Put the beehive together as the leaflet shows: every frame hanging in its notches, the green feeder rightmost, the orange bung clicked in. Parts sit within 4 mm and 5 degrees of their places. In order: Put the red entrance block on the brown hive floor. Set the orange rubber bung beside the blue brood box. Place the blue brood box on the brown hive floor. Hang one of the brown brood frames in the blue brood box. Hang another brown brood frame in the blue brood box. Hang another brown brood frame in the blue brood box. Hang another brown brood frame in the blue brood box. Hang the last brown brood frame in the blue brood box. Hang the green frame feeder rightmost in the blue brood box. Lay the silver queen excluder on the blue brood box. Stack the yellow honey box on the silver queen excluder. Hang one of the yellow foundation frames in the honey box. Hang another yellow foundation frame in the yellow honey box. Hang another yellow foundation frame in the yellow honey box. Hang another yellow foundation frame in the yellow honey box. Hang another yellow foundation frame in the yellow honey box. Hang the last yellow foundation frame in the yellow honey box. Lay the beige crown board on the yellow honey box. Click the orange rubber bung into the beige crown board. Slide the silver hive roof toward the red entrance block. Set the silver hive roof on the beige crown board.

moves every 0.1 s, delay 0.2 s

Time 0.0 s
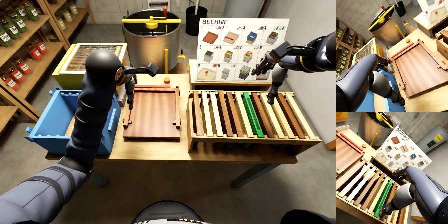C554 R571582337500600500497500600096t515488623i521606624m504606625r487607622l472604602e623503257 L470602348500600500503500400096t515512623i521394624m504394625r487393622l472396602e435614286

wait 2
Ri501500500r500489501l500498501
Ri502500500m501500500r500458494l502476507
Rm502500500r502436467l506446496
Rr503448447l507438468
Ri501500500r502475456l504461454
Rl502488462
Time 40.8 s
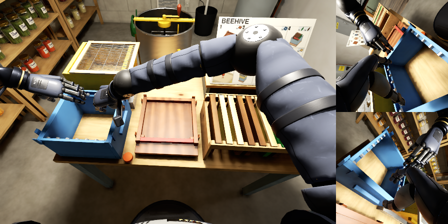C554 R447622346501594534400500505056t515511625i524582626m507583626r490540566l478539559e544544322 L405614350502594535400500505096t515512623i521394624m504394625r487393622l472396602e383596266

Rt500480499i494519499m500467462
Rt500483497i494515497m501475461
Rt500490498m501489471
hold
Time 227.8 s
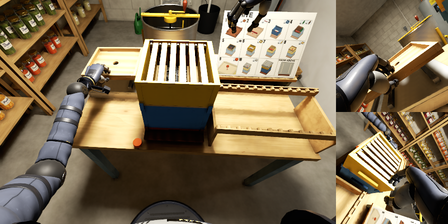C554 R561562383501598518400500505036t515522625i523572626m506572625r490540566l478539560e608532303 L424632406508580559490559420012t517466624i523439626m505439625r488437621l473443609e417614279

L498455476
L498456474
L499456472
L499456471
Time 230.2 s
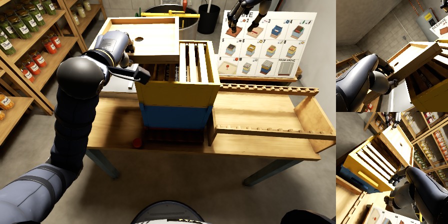C554 R561562383501598518400500505036t515522625i523572626m506572625r490540566l478539560e607532303 L475570354507580559490560420012t516466624i520438626m504439625r488437621l473444609e427612287

L540502489e522492512
L535504491e524498505
L530507493e521502501
L522508496e514503498
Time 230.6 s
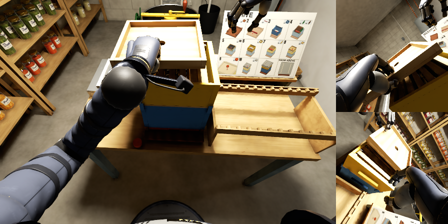C554 R561562383501598518400500505036t515522625i523572626m506572625r490540566l478539560e607532303 L494571349507580560491560421012t516466623i520439626m504439625r488437621l473443609e434606295

L516508498e509503497
L510506499t500472488m500511495r501502500l499501500
L507503498
L503500499
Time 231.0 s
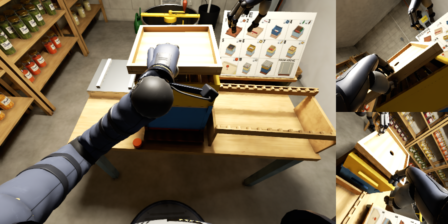C554 R561562383501598518400500505036t515522625i523572626m506572625r490540566l478539560e607532303 L504575347507580560491560420012t516466623i520438626m504439625r488437621l473444609e441607295

Lr500504499
hold
hold
L500500499503500500500
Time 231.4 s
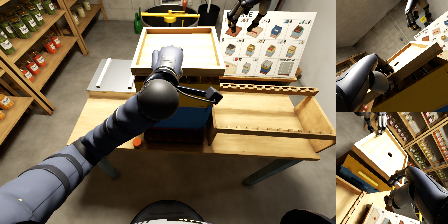C554 R561562383501598518400500505036t515522625i523572626m506572625r490540566l478539560e607532303 L507576347507580560490560421012t515466623i520438626m504439626r488437622l472444609e442607295

L500502499504500501500
L501505498504500502500
L501507498503500502500
L500508499
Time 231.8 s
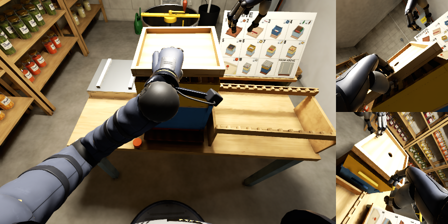C554 R561562383501598518400500505036t515522625i523572626m506572625r490540566l478539560e607532303 L507577347507579561490561421012t515466624i520439626m504440626r488437622l472444609e441608294

L500509499
L500508499502499500500m501511494l499500500
L500506499
L500503499
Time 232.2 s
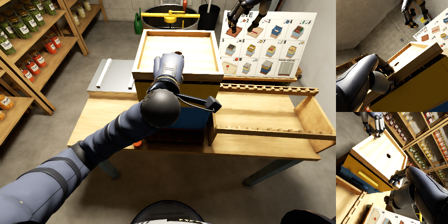C554 R561562383501598518400500505036t515522625i523572626m506572625r490540566l478539560e607532303 L507581347505579561489562422012t515466624i520439626m504440626r488437622l472444609e440610292

L500501499
L499500499
hold
L500499499502500500500
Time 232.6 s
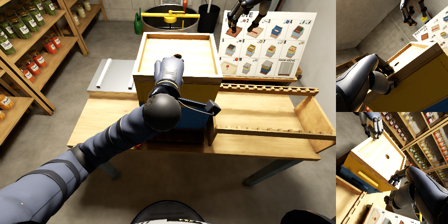C554 R561562383501598518400500505036t515522625i523572626m506572625r490540566l478539560e607532303 L507583347504579562489562422012t515466624i520439626m504440625r488437622l472444609e439611291

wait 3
L500500500500500500500t500479492i500516494m501508496r500503499
R498499498 Lt500493498i500506498m500503499r500501500
R495498496499501500500t500497500i500503500m500503500 Lt500501500i500499500m500499500r500499500l500499500
R486496490499502500500t500490500i500510500m500510500 L500498500t500502500i500498500m500498500r500498500l500498500
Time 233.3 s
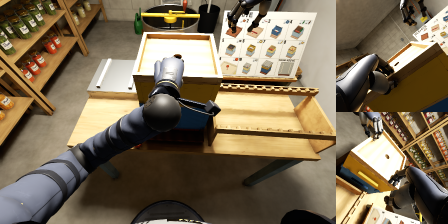C554 R561562383501598518400500505036t515522625i523572626m506572625r490540566l478539560e607532303 L507583347504579561489561422012t515466623i520439626m504439626r488437622l472444609e439611291

R476494483499503500500 L499496500t500503500i500497500m500497500r500496500l500496500
R466492476499505501500 L499490499t500503500i500496500m500496500r500495500l500495500
R459490472499506501500e506489491 L497485499501501501500t500504500i500496500m500495500l499490500e500492509
R455489469499506501500e502485493 L490481499500504503500t500510500i500490499m500489499r500491500l500486500e492489511
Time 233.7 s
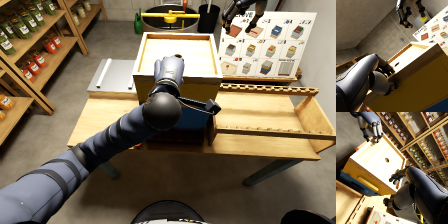C554 R555561379501599516400500508051t515514625i523580626m506580625r490540566l478539560e609531302 L507582347504579562489562422019t515470624i520436626m504437626r488435622l472442609e439610292

R454491469499506501500e499486496 L481479500500507505500i501492499r500493500e482488510
R454497469498506501500e496489499 L471480499500512508500m500494500l501491500
R456503470498505501500e494490501 L461483499500516511500l501495500
R457511470498505501500e494492502 L452487498500519513500
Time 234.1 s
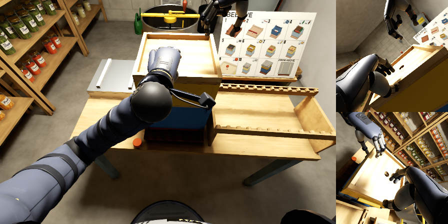C554 R536557366502599515402499517055t515512625i523582626m506582625r490540566l478539560e610525299 L503574347504579562482561423036t515478624i520427625m504427625r488426622l472428609e436606296

R458518470499506501500e491492504 L446491497500522514500
R459522470499506501500e488492506 L444492497500523515500
R458522470498506501500e484490508 L444492497500523516500
R459523471498506501500e479488510 L446493497500523515500
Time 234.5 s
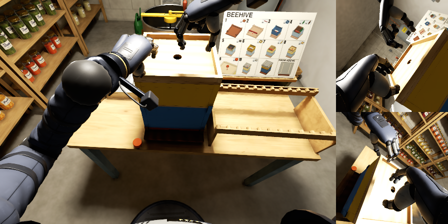C554 R518561352503599512403499526055t515512625i523582626m506582625r490540566l478539560e607521300 L483569346506579560450555433040t515481624i521425625m504425626r488425622l473423609e410599293

R460524471498506501500e475487511 L448493498500522514500
R460524470499506501500 L454493499500518512500
R460524470499506501500 L462494499500515510500
R460524471498506501500 L474497499499511507500
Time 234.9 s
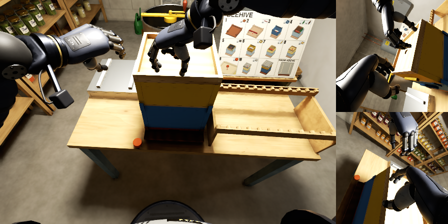C554 R500572340503599510406499535055t515512625i523582626m506582625r490540566l478539560e598516304 L460565344507581559419539456040t515481624i521425625m504426626r488425622l473423609e382586277

R462525473498506502500 L483498500499507505500
R468531479498507502500e460501514 L492500500
R474538486498507501500 L498500500500501501500
R482545494499506501500
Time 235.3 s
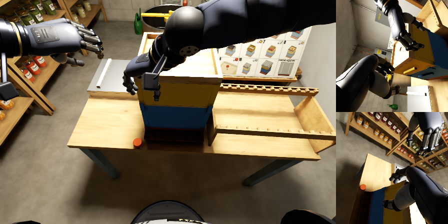C554 R482582327502600508410499543055t515512625i523582626m506582625r490540566l478539560e581512311 L447564344508582557409529471040t515481624i521425625m504426626r488425622l473423609e375579270

R488550501499506501500
R491553504499506501500e482540516
R492555505499506501500e485543514
R493555505499506501500e486546511
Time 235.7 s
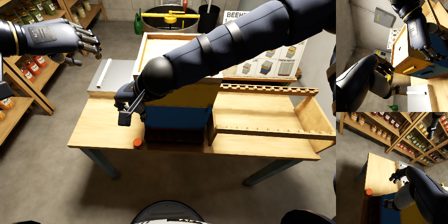C554 R474602323502600505414499551055t515512625i523582626m506582625r490540566l478539560e568522318 L446564344508582557408529472040t515481624i521425625m504426626r488425622l473423609e375579270

R492554504499506501500
R492554504499506501500e492559504 Le500501500
R493555505499506501500e493561500
R493554505499506501500e490553496
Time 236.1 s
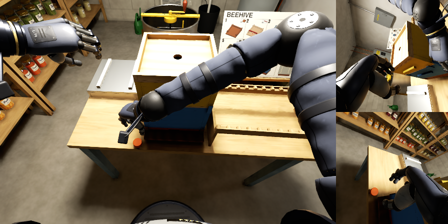C554 R470626325501600502419500559055t515512625i523582626m506582625r490540566l478539560e561542323 L446564344508582557408528472040t515481624i521425625m504426626r488425622l473423609e375579270

R493552506499506501500e491549493
R495545508499505501500e496548490
R497537510500503500500e497536491
R499524510500502500500e496519494
